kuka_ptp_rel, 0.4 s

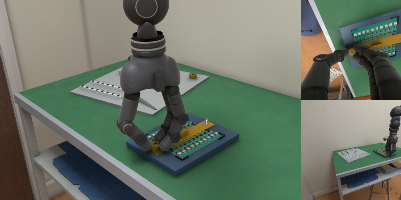R joints 90 49 -104 111 -77 -5 160, 684 -281 824, 0 0 -100, 99 -14 0, 11, tips 0 -17 176, 15 17 178, -15 17 178. Torso joints 689. Camera 390 -819 1189, 43 80 -41, 87 -50 -5

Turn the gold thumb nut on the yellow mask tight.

PTP_REL {A1 2.38, A2 -0.36, A3 -3.42, A4 0.22, A5 2.11, A6 0.87, A7 -6.84}
GRIP(16.3)
SET_thumb({thumb_x 0.0, thumb_y -8.3, thumb_z 2.2})
SET_index({index_x 0.0, index_y 7.6, index_z 1.5})
SET_middle({middle_x 0.0, middle_y 7.4, middle_z 1.6})
